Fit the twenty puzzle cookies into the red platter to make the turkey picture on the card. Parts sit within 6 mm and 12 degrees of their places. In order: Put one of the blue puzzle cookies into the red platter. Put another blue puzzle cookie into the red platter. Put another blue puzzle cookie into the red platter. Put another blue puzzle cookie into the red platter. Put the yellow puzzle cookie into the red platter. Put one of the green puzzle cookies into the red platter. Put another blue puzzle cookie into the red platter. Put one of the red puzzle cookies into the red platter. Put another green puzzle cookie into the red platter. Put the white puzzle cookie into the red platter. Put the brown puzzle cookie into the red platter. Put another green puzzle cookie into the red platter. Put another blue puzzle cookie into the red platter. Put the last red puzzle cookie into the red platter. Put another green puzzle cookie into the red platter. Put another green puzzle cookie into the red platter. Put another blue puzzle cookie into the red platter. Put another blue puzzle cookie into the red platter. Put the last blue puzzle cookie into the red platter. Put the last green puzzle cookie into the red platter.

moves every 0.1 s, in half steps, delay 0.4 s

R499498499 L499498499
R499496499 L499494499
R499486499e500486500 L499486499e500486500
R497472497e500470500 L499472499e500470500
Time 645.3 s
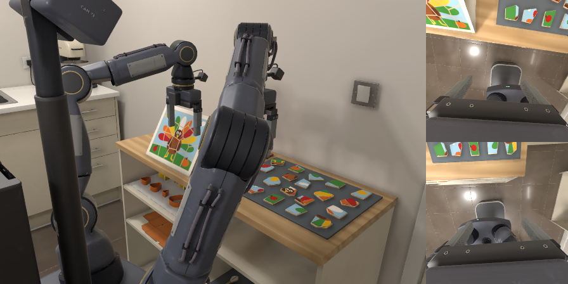C521 R521572439500600500571500429110e508546369 L479586502500600500571500429110e409546473

R497456497e500458500 L499458499e500458500
R499448499e501458504 L497450497e503458500
R499446499e501458507 L499446499e503458500
R499452499e500458503 L499452499e503458500
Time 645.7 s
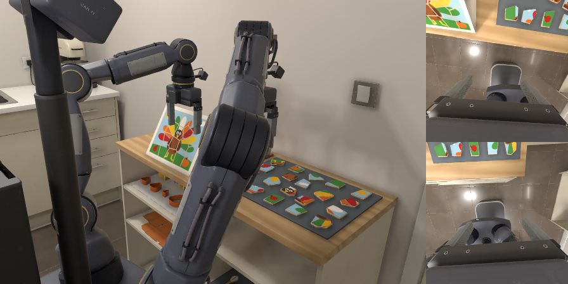C521 R522570439500600500571500429110e508545369 L479584502500600500571500429110e409545473

R499456499e500456500 L499454499e501458501
R499458499e500456500 L499456499e500456500
R499458499e500456500 L499458499e500456500
R499454499e500456500 L499456499e500456500
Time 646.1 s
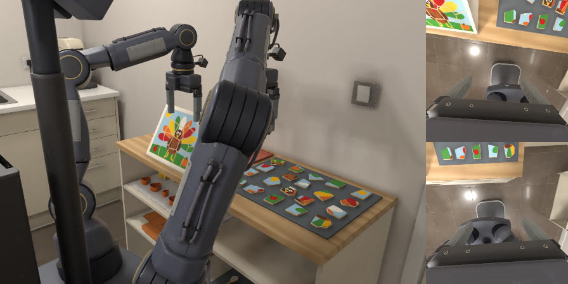C521 R521559438500600500571500429110e508536369 L479574502500600500571500429110e409536472

R499456499e500458500 L499458499e500458500
R499458499e500458500 L499458499e500458500
R499458499e501458499 L499456499e500458500
R497458497e501458499 L499456499e500458500
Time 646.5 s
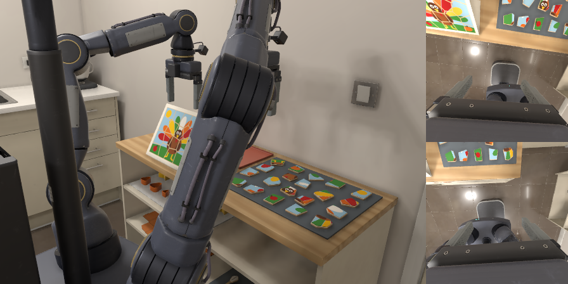C521 R522549439500600500571500429110e508525369 L479563502500600500571500429110e409525473

R497462497e500456497 L499460499e499456501
R499474499e497460494 L497474497e497462500
R499486499e499478496 L499486499e497478500
hold
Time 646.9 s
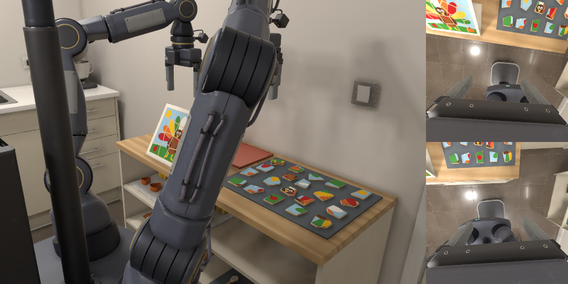C521 R522541439500600500571500429110e508518369 L479555502500600500571500429110e409518473

L499498499
hold
hold
hold
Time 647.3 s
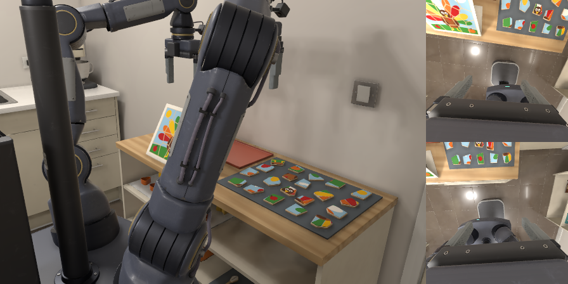C521 R521537439500600500571500429110e508510369 L479551502500600500571500429110e409511473

B500501497
R499498499 B501503490
B502506482
B502508474
B502510467
B503512459
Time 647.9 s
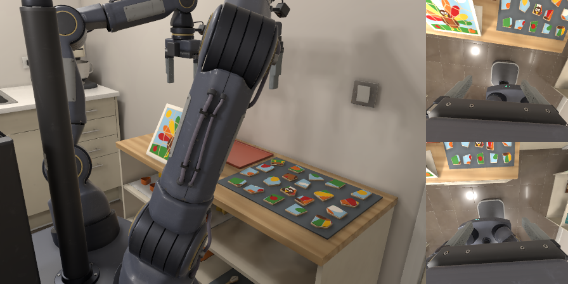C521 R522537438500600500571500429110e508511368 L479551502500600500571500429110e409511473

B504515452
B505517445
B506519438
B506520433
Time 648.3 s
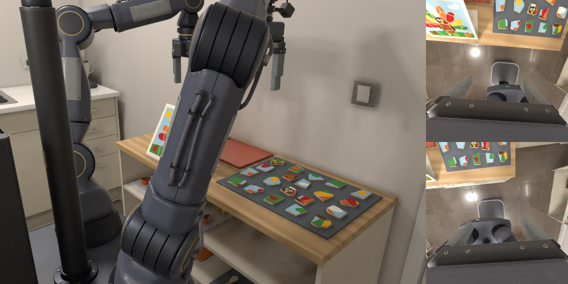C521 R523537435500600500565500424110e504511366 L485551501500600500565500424110e412511477

B507521430
B507522425
B508523421
B508525416
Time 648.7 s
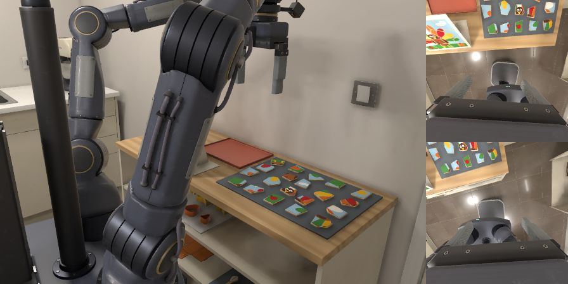C521 R524537427500600500553500415110e495511362 L497551499500600500553500415110e422511486

B508525416
B508526415
B508526412
B509527411
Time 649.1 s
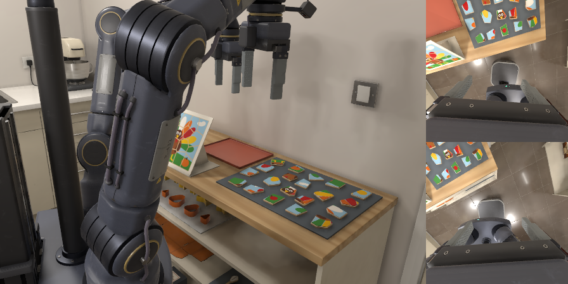C521 R524537416500600500533500406110e482511359 L513551492500600500533500406110e437511496

B508525415
B508526414
B508524418
B508524419
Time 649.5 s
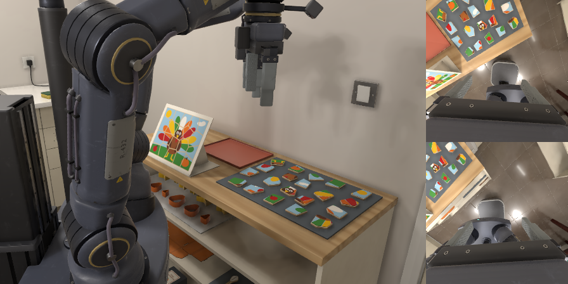C521 R521537404500600500509500400110e466511359 L529551480500600500509500400110e456511503

B507523424
B506521429
B506520433
B506519437
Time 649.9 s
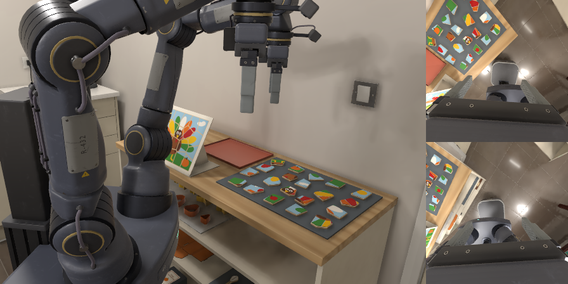C521 R515537394500600500484500401110e450511363 L541551465500600500484500401110e476511505

B505517446
B504515451
B504513457
B503510465
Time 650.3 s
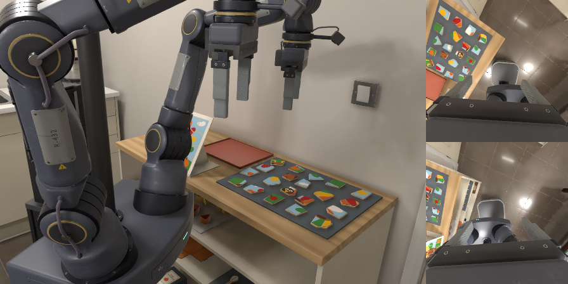C521 R508537386500600500463500407110e438511370 L549551450500600500463500407110e494511503

B502508473
B501506481
B501504489
hold
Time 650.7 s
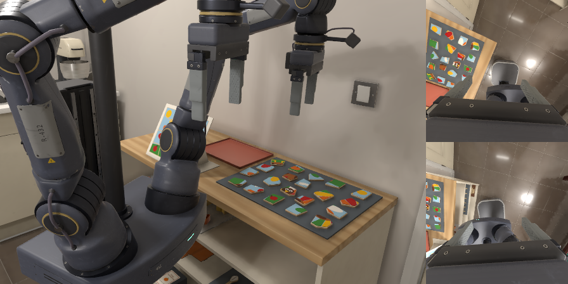C521 R502537381500600500450500413110e431511376 L552551439500600500450500413110e505511499

hold
hold
hold
hold
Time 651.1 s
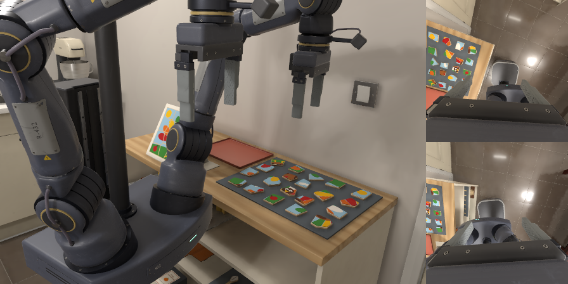C521 R500537380500600500445500416110e428511378 L553551434500600500445500416110e510511497

E504501
E521504
E550510
E584517
E615524
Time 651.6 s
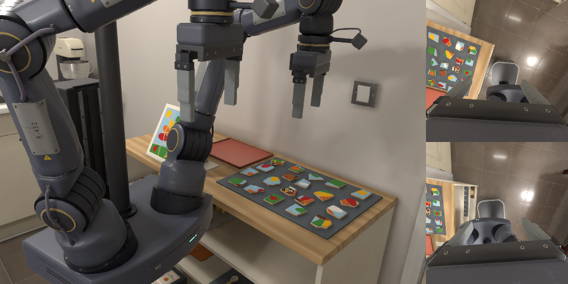C521 R500537380500600500445500416110e428511378 L553551434500600500445500416110e510511497

E640529
E654532
E658533
E650531
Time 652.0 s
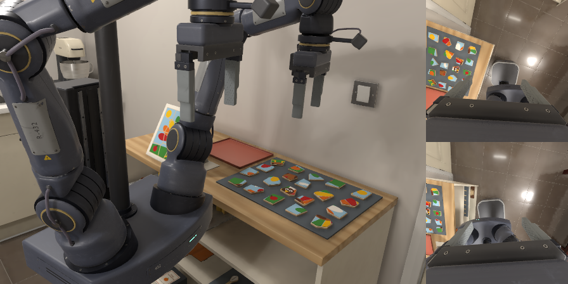C521 R500537380500600500445500416110e428511378 L553551434500600500445500416110e510511497

E632528
E605522
E569515
hold
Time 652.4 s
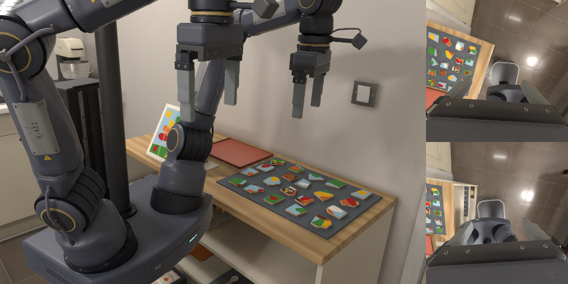C521 R500537380500600500445500416110e428511378 L553551434500600500445500416110e510511497

hold
hold
hold
hold
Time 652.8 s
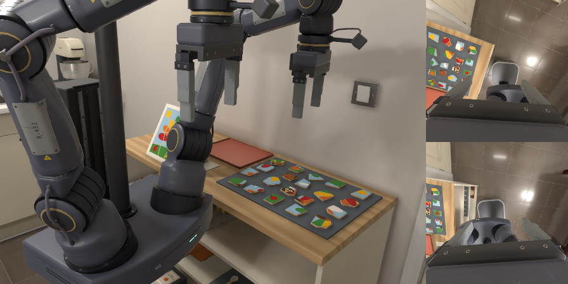C521 R500537380500600500445500416110e428511378 L553551434500600500445500416110e510511497

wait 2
L503498511500496500500
L512498522500490500500
L520498539500484500500
L528498552500478500500
L536498566499470499500
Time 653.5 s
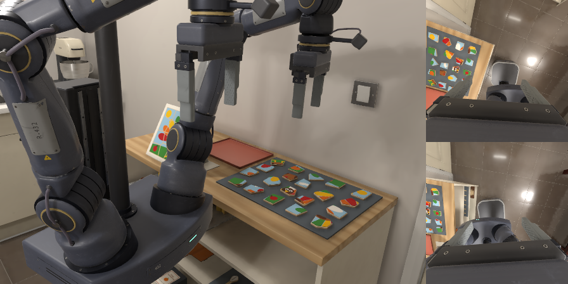C521 R500537380500600500445500416110e428511378 L553551434500600500445500416110e510511497

L541496576499466499500
L544496584500462500500
L542496583500464500500
L539496583501464499500
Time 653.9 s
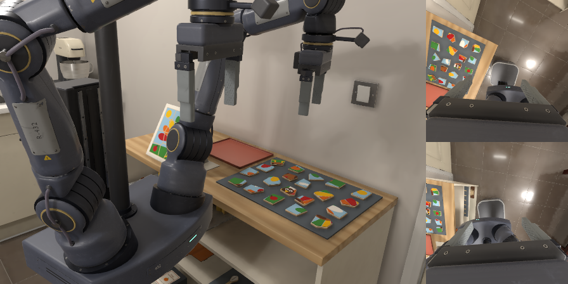C521 R500537380500600500445500416110e428511378 L557551442500600500455500411110e509511500

L537496586501464499500
L532496584500464500500
L531498586500464500500
L528498589501464499500
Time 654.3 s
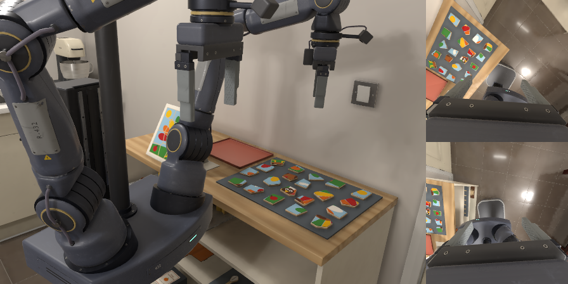C521 R500537380500600500445500416110e428511378 L566550458500600499479499402110e507511505

L525496592501464499500
L522496592500462500500
L520496589500464500500
L518496590501464499500
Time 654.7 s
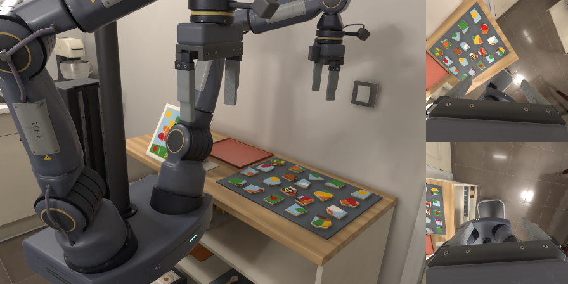C521 R500537380500600500445500416110e428511378 L574550476500600499505499400110e505511508

L515496590501464499500
L512496579500470500500
L509498562501476501500
L505498541501484501500
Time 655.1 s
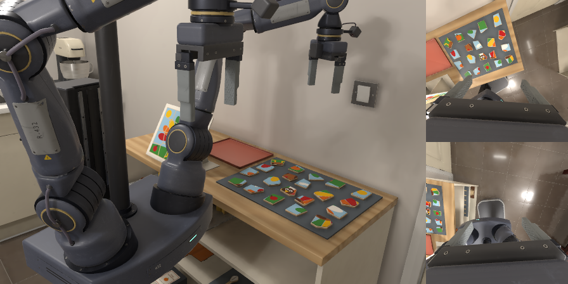C521 R500537380500600500445500416110e428511378 L579550494500600499531499405110e505512509

L500498523501490499500
L499498513
hold
L497498500500500500500
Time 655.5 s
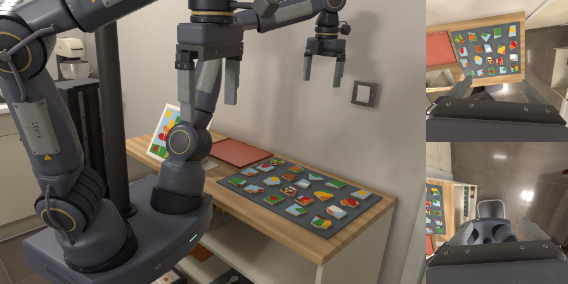C521 R500537380500600500445500416110e429511378 L583549511500600500551500414110e508512509

hold
L497500497500502500462
L500514494500508500500
L503532489500516500500
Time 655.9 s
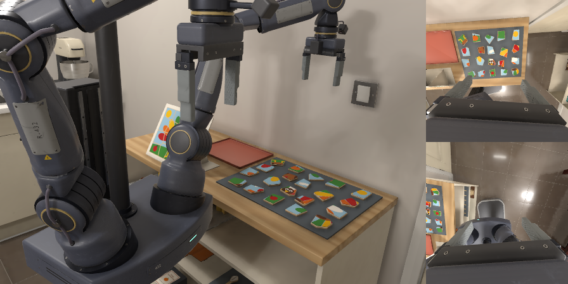C521 R500537380500600500445500416110e429511378 L583549514500600500555500417110e508512509

L507554479500526500500
L511576472500538500500
L515598462500550500500
L519616454500558500500
L521620453499560499500
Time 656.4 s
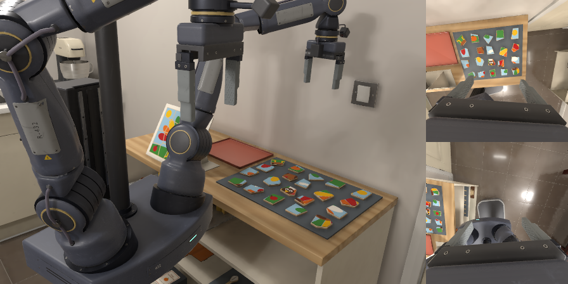C521 R500537380500600500445500416110e429511378 L584552513500600500551500414096e508512509

L519622454499562499500
L519624454499562499500
L521622453500562500500
L522626452500564500500
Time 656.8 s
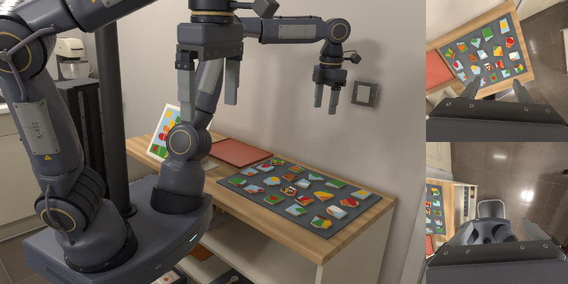C521 R500537380500600500445500416110e429511378 L588576504499600500514500401072e511513508

L522626452499564499500
L519620454500560497500
L519618454500560497500
L516602460500552500500
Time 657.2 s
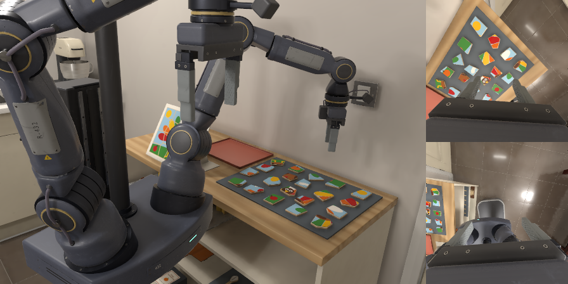C521 R500537380500600500445500416110e428511378 L592599496499600500475500403072e518515505

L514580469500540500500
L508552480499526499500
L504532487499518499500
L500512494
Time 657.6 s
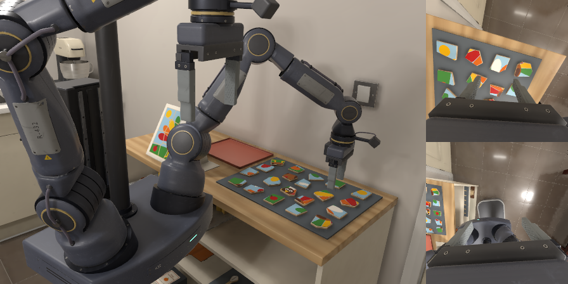C521 R500537380500600500445500416110e428511378 L597625486500600500435500424072e533523499

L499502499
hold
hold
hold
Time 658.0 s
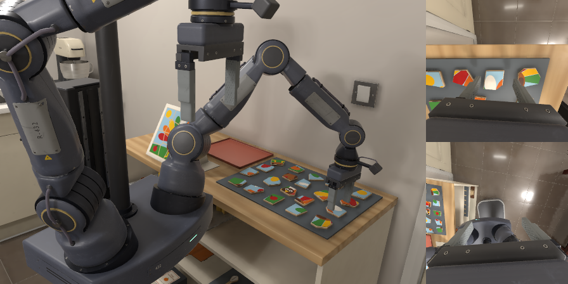C521 R500537380500600500445500416110e428511378 L599638481499600500419499441072e541529497

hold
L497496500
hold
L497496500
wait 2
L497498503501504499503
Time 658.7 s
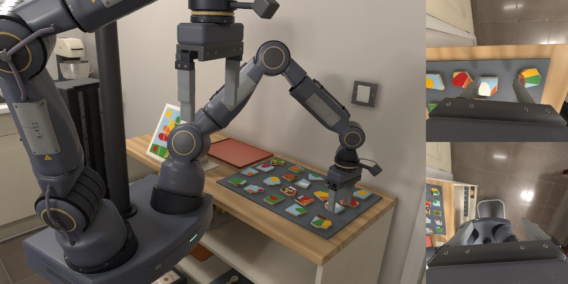C521 R500537380500600500445500416110e428511378 L599639481500600500419500441072e541530497

L499496504501510499500
L497494506500518500500
L497494509500522500500
L499494513500528500500
L500492514500534500500
